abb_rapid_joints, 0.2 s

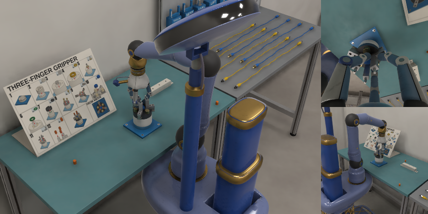R joints -16 -12 -14 120 -3 71 62, 347 -6 118, 1 0 -100, 51 -86 0, 21, tips 0 -19 146, 15 9 144, -17 10 147. Torso joints 390. Base. Camera -679 967 1170, 54 -58 -61, -73 -68 1
MoveAbsJ [-15.8,-12.2,-14.4,120.3,-3.2,71.1,62.0], vmax, fine, tool0;
g_MoveTo 20.9;
Set_thumb [0.0,-18.7,146.1];
Set_index [15.1,8.5,144.2];
Set_middle [-16.8,9.6,146.7];
Set_torso [390.4];
Set_base [0.0,0.0,0.0];

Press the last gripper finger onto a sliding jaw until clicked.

MoveAbsJ [-15.7,-11.5,-14.5,121.4,-3.1,69.9,61.9], vmax, fine, tool0;
g_MoveTo 22.2;
Set_thumb [0.0,-18.8,146.1];
Set_index [16.8,9.5,146.9];
Set_middle [-17.1,9.7,146.6];
